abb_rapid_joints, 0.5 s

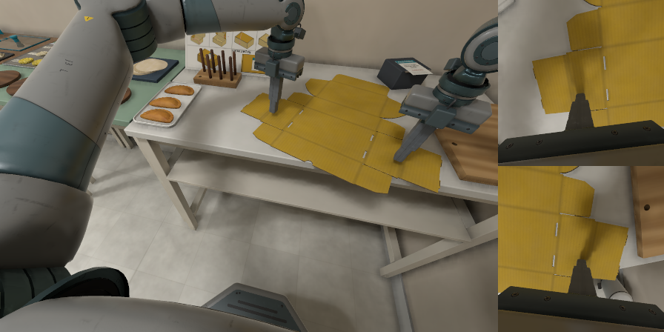R joints 106 52 -98 111 -79 91 -100, 556 -287 34, 0 0 -100, -36 -93 0, 0. L joints 105 16 -102 75 106 -86 35, 692 64 33, 0 0 -100, -37 -93 0, 0. Torso joints 549. Base. Camera 130 16 409, 62 15 -77, 23 -97 0
T_ROB_R: MoveAbsJ [106.3,51.9,-97.8,111.2,-79.0,91.2,-100.0], vmax, fine, tool0;
T_ROB_R: g_MoveTo 0.0;
T_ROB_L: MoveAbsJ [104.9,16.4,-102.0,75.2,105.7,-86.3,35.4], vmax, fine, tool0;
T_ROB_L: g_MoveTo 0.0;
Set_torso [549.0];
Set_base [0.0,0.0,0.0];

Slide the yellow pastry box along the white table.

T_ROB_R: MoveAbsJ [103.7,51.3,-98.3,109.0,-81.4,89.5,-107.3], vmax, fine, tool0;
T_ROB_L: MoveAbsJ [105.0,19.0,-104.5,81.8,105.3,-82.7,44.3], vmax, fine, tool0;
Set_torso [547.9];
Set_base [0.1,0.0,0.0];
